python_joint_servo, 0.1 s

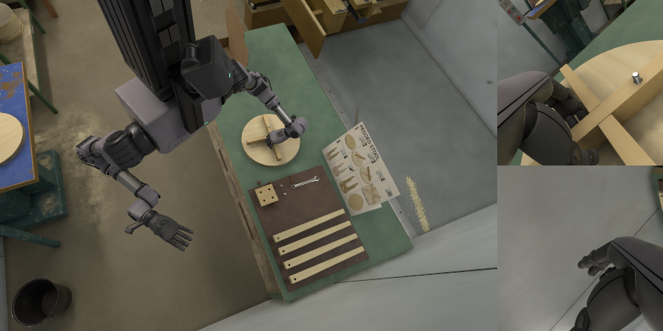R joints -50 15 135 0 25 -172, 310 -285 1374, 53 17 83, 81 18 -56, 96, tips 15 -12 123, 26 105 124, 5 106 125, -16 106 122, -40 102 103. L joints -19 38 81 67 -93 -137, 142 463 921, -5 0 -100, 58 81 -2, 35, tips 15 -22 124, 23 -72 125, 5 -71 125, -13 -72 121, -33 -72 109. Torso joints 738. Base. Camera 581 -251 2409, -26 31 -92, 68 73 5
right.servo_j([-0.871, 0.266, 2.351, 0.001, 0.443, -3.007])
right.gripper.move(0.096)
right.move_thumb(0.015, -0.012, 0.123)
right.move_index(0.026, 0.105, 0.124)
right.move_middle(0.005, 0.106, 0.125)
right.move_ring(-0.016, 0.106, 0.122)
right.move_little(-0.040, 0.102, 0.103)
left.servo_j([-0.334, 0.664, 1.410, 1.161, -1.619, -2.389])
left.gripper.move(0.035)
left.move_thumb(0.015, -0.022, 0.124)
left.move_index(0.023, -0.072, 0.125)
left.move_middle(0.005, -0.071, 0.125)
left.move_ring(-0.013, -0.072, 0.121)
left.move_little(-0.033, -0.072, 0.109)
torso.move(0.738)
base.move(0.000, 0.000, 0.000)

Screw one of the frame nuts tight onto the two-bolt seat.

right.servo_j([-0.871, 0.266, 2.351, 0.002, 0.443, -3.008])
left.servo_j([-0.404, 0.741, 1.532, 1.246, -1.610, -2.312])
left.gripper.move(0.034)
left.move_thumb(0.015, -0.022, 0.125)
left.move_middle(0.005, -0.072, 0.125)
left.move_little(-0.033, -0.071, 0.109)
